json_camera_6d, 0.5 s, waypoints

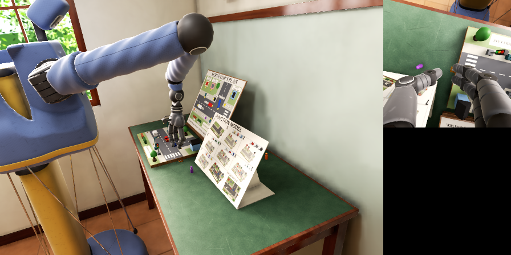R -76 87 1273, 0 95 32, -51 -28 82, 22, tips 0 -23 177, 15 22 178, -15 22 178. Base. Camera 702, -10 -91 -39
{"arm": {"position": [-0.076, 0.087, 1.273], "rotation": [-0.863, 0.158, -0.480, -0.505, -0.278, 0.817], "gripper": 0.022, "thumb": [0.000, -0.023, 0.177], "index": [0.015, 0.022, 0.178], "middle": [-0.015, 0.022, 0.178]}, "base": [0.000, 0.000, 0.000]}

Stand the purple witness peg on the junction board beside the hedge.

{"arm": {"position": [-0.003, 0.173, 1.210], "rotation": [-0.564, 0.377, -0.735, -0.820, -0.150, 0.552], "gripper": 0.022, "thumb": [0.000, -0.023, 0.177], "index": [0.015, 0.021, 0.178], "middle": [-0.015, 0.021, 0.178]}, "base": [0.000, 0.000, 0.000]}
